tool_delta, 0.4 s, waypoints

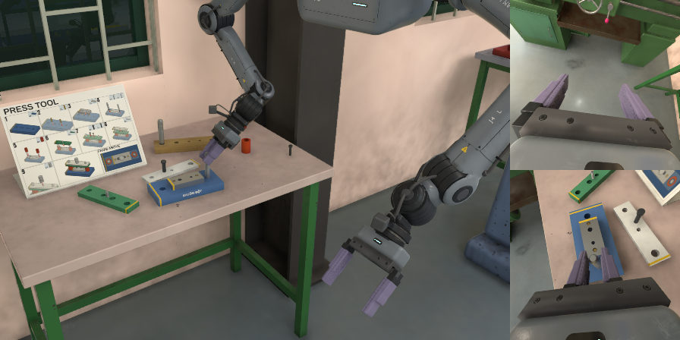R -147 756 1457, -64 71 -29, -40 2 92, 25. L 182 660 733, -59 67 -44, -60 0 80, 94. Base. Camera 854, 1 48 88, 100 -1 0

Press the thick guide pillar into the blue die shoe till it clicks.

R555508448500500500517 L500500500 B500500500
